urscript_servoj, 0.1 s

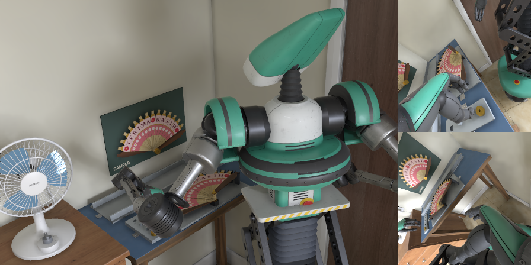R joints -55 24 5 134 80 -49 25, 180 -85 108, -17 96 -23, 85 2 -52, 96, tips 15 -12 123, 21 106 124, 4 106 125, -13 107 122, -28 104 102. L joints -49 39 41 114 91 -74 -77, 223 413 81, -1 -1 -100, -53 85 0, 44, tips 15 -18 125, 24 -77 125, 6 -76 126, -10 -40 66, -21 -39 60. Torso joints 338. Base. Camera -1118 473 1015, 89 -16 -42, -20 -98 -6
servoj([-0.9611, 0.4120, 0.0815, 2.3310, 1.3941, -0.8536, 0.4415]) # right
rq_move(0) # right
set_thumb([0.015, -0.012, 0.123]) # right
set_index([0.021, 0.106, 0.124]) # right
set_middle([0.004, 0.106, 0.125]) # right
set_ring([-0.013, 0.107, 0.122]) # right
set_little([-0.028, 0.104, 0.102]) # right
servoj([-0.8511, 0.6825, 0.7214, 1.9957, 1.5879, -1.2945, -1.3399]) # left
rq_move(138) # left
set_thumb([0.015, -0.018, 0.125]) # left
set_index([0.024, -0.077, 0.125]) # left
set_middle([0.006, -0.076, 0.126]) # left
set_ring([-0.010, -0.040, 0.066]) # left
set_little([-0.021, -0.039, 0.060]) # left
set_torso([0.338])
set_base([0.000, 0.000, 0.0000])

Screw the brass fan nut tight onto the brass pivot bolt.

servoj([-0.8427, 0.6784, 0.7154, 1.9171, 1.5968, -1.3024, -1.4163]) # left
rq_move(158) # left
set_thumb([0.015, -0.021, 0.125]) # left
set_index([0.024, -0.072, 0.125]) # left
set_middle([0.006, -0.073, 0.126]) # left
set_little([-0.022, -0.039, 0.059]) # left
